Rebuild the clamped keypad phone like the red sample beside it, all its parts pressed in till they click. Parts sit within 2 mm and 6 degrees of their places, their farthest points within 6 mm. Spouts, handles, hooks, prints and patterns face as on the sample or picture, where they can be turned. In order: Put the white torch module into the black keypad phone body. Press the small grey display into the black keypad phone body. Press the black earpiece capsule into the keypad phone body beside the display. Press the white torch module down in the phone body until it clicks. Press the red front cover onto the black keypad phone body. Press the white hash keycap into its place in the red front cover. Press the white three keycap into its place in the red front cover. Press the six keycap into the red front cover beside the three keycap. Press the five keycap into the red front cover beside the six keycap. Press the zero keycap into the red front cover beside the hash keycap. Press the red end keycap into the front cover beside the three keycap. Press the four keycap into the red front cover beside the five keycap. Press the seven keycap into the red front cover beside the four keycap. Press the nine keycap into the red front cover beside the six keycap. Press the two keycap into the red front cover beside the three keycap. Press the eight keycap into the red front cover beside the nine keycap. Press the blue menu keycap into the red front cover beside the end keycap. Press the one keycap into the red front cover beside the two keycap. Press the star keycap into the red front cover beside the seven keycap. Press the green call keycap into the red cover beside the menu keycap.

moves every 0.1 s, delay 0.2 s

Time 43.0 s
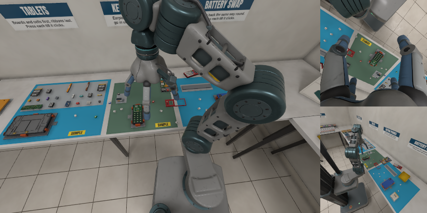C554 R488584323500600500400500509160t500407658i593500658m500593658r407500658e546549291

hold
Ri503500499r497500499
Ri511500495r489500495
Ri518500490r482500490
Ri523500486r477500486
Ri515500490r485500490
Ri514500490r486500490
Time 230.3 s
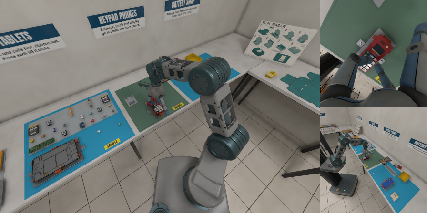C554 R492656373500600500585500553013t500484657i624500638m500516658r376500638e535562323

R550500522500509500500
R549500521500509500500
R549500521500510500500
R550500522500510500500
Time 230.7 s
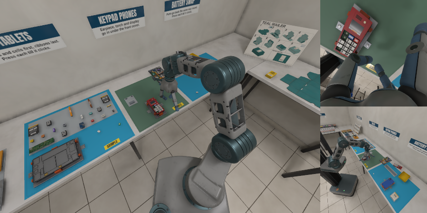C554 R512655382500600500591500541014t500483657i624500638m500516658r376500638e546562324

R550500522500510499500
R549500522500510499500
R548500522501510500500
R549502521501509500500
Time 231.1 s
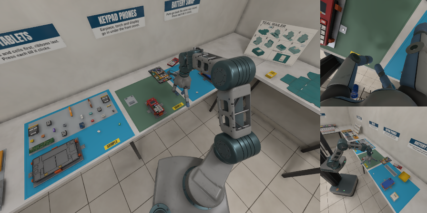C554 R533655391500600499596500527014t500483657i624500638m500516658r376500638e555564328

R549505521500509500500e521514513
R544512520500510499500
R538517517500509499500
R525518511501507500500
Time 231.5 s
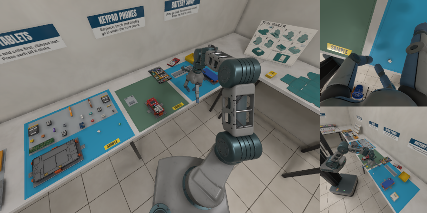C554 R554656401500600500599500513014t500483657i624500638m500516658r376500638e563568333

R514516506501505500500
R507509503
hold
hold
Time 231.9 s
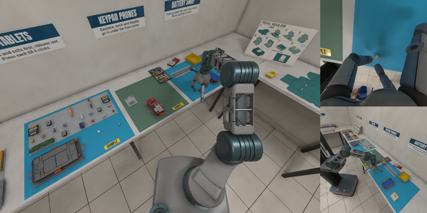C554 R566663406500600500600500502014t500483657i624500638m500516658r376500638e568573338

R500500499
R500501500
R501506503
R502511507500501500500
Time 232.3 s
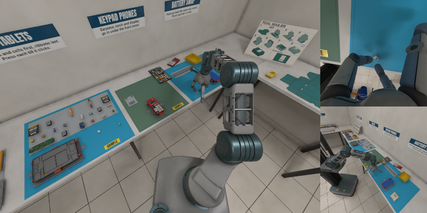C554 R567664407500600500600500502014t500483657i624500638m500516658r376500638e568574339

R502511506
R500507502
R500503499
hold
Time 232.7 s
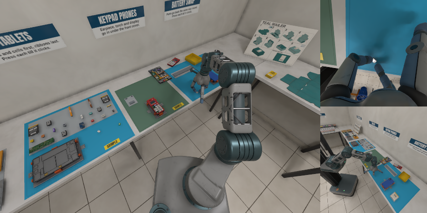C554 R567667408500600500600500501014t500483657i624500638m500516658r376500638e568576341

hold
Rt500505500m500495500
hold
Rt500505500m500495500
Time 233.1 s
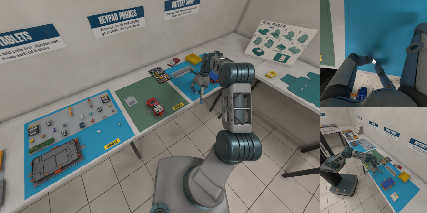C554 R567668408500600500600500501014t500484657i624500638m500516658r376500638e568577341

Rt500505500m500495500
Rt500505500m500495500
Rt500505500m500495500
Rt500506497i499500501m500491495r501500501
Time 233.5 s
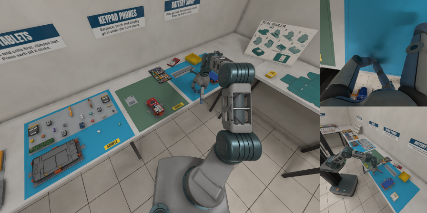C554 R567668408500600500600500501001t500490658i624500638m500510658r376500638e568577341

Rt500513492i496500503m500480487r504500503
Rt500520487i493500506m500470479r507500506
Rt500520487i493500506m500470479r507500506
Ri493500505r507500505
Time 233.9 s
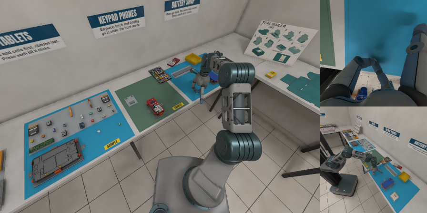C554 R567668408500600500600500501000t500493657i622500640m500508657r378500640e568576341

Ri493500505r507500505
R500497500i493500505r507500505
R499491500500499500500i493500505r507500505
R496479499500494500500i493500505r507500505
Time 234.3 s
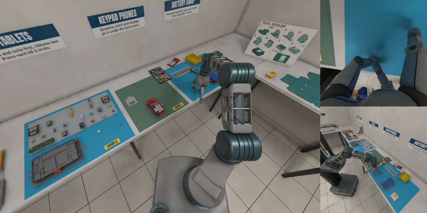C554 R567668408500600500600500501000t500493657i613500647m500508658r387500647e568576341

R493469497500488500500i493500504m500470478r507500504
R489471494500484500500i494500504r506500503
R486481492500482500500
R485492492499480500500i496500502r505500502
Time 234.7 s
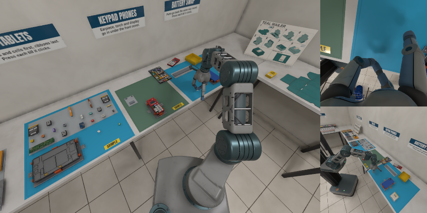C554 R565658408500600501599500513000t500493657i605500652m500508658r395500652e567573339

R485497492499480500500i500500499r505500502
R485500492500480500500e496498495
R484500492500481500500i498500501e496499494
R484500492500481500500i495500502e496499493
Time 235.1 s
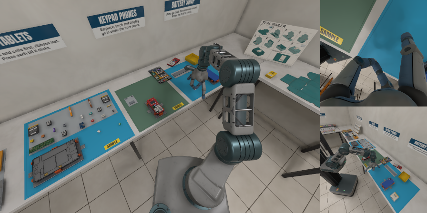C554 R559655404500600500591500541000t500493657i602500654m500508658r401500655e565569335

R484500493500480500500
R485500492500480500500
R485500492499481500500
R485500492499481500500
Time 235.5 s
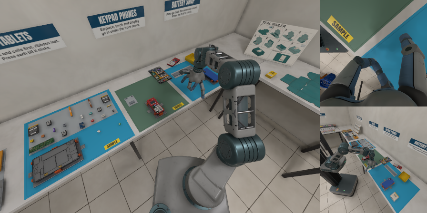C554 R552655401500600500575500566000t500493657i598500655m500508658r402500655e563569333

R484500493500480500500
R484500492500480501500
R485500492500481501500
R485500492500481500500
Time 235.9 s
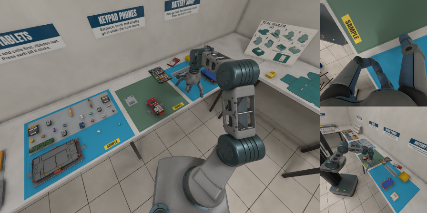C554 R545655397500600500552500585000t500493657i597500656m500508658r402500655e561567330

R485500492500480500500
R484500492500480500500
R485500493500481500500
R484500492500481500500
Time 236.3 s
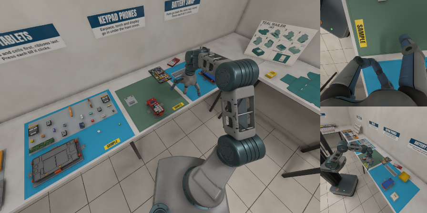C554 R539655394500600500525500597000t500493657i597500656m500508658r402500655e559566328

R485500492500480500500
R485499492500480500500
R485500492500480500500
R484500492500480500500
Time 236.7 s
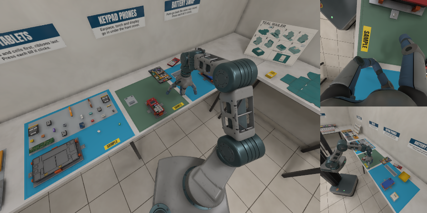C554 R532655390500600500496500600000t500493657i597500656m500508658r402500655e556565327

R484500492500481500500
R484500492500481500500
R484500492499480500500
R485500492499480500500
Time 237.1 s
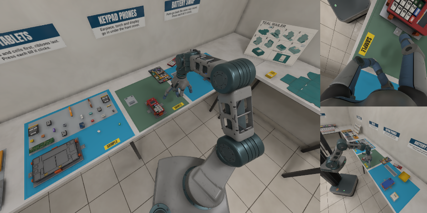C554 R525655387500600500467500594000t500493657i597500656m500508658r402500655e553564325

R485500492500481500500e495503497
R485500492500481500500
R485500492500480500500
R484500493500480500500
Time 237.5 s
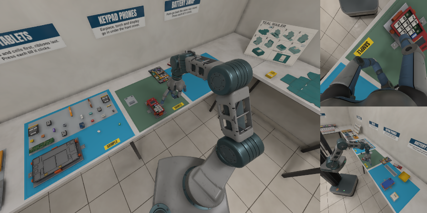C554 R519655383500600500441500580000t500493657i597500656m500508658r402500655e551564324

R484499492500481500500
R485499492500481500500
R485500492500480500500
R485501492500480500500
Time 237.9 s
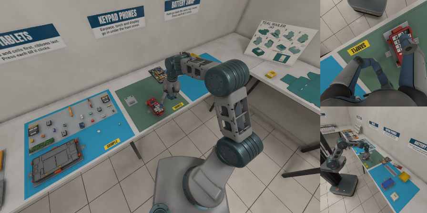C554 R512655380500600500420500559000t500493657i597500656m500508658r402500655e548564322

R485500492500480500500
R484500492500481500500
R484500492500481500500
R485500492500480500500
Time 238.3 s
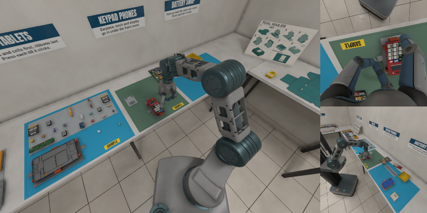C554 R506655376500600500405500533000t500493657i597500656m500508658r402500655e545564321

R485499492500480500500
R484500492500481500500
R484500493500481500500
R485500493500480500500
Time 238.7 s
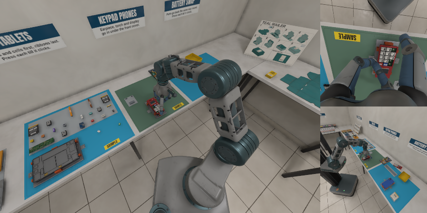C554 R499655373500600500400500504000t500493657i597500656m500508658r402500655e542563320

R485500492500480500500
R484501492500480500500
R485502492500481500500e493504498
R486503493500481501500e495506499
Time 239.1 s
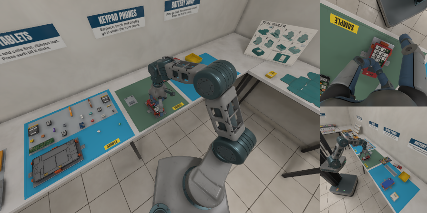C554 R492655369500600500403500474000t500493657i597500656m500508658r402500655e538563320

R489505494500481501500
R493506496500486500500
R495507497500491500500
R497504499500496500500
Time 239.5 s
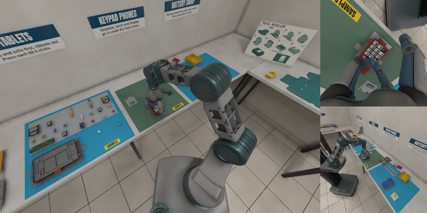C553 R487657367500600500414500448000t500493657i597500656m500508658r402500655e535566320

hold
R500500500500500500500
hold
R501500500
R501502500
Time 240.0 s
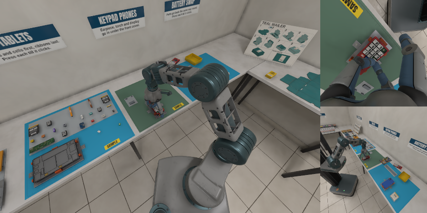C554 R486659366500600500418500443000t500493657i597500656m500508658r402500655e534566320

R500505500
R500506500
R500505500
R500505500
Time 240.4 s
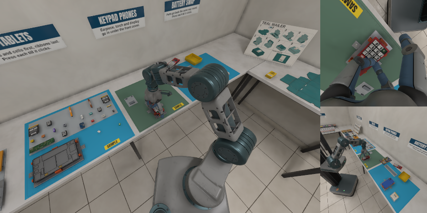C554 R486660366500600500418500443000t500493657i597500656m500508658r402500655e534566320

R500506500
R500509500
R500512500
hold
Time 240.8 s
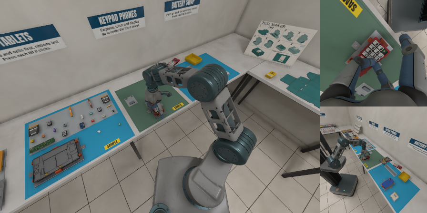C553 R486662366500600500418500443000t500493657i597500656m500508658r402500655e533567321

R500511500
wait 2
R500505500
R500500500m500470479
R500499500t500514491i507500497m500478485r494500497
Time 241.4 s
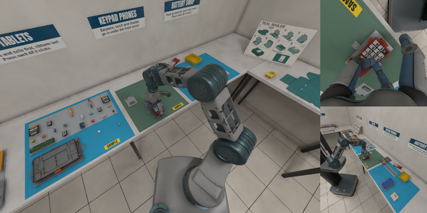C553 R486662367499600501418500443000t500493657i597500656m500508657r402500655e533567321

Rt500503497i514500492m500493495r486500492
Rt500495500i520500488m500504499r480500488
Rt500494500m500506500r484500490
Rt500495501i512500491m500505501r488500491
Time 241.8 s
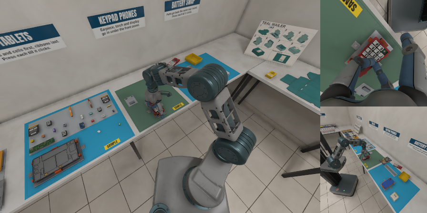C554 R486661366500600500418500443000t500493657i603500653m500507657r397500653e534567320

Ri509500492r492500493
R500499500t500498501
R500498500t500498501
R500495500
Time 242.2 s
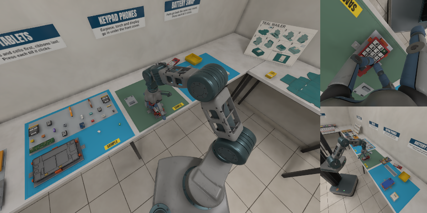C554 R486661366500600500418500443005t500488657i620500641m500512657r379500641e534567320

R499492499500501500500t500497500m500504500
R490490495500505500500
R478490490500510500500
R463492484500514500500i500500501
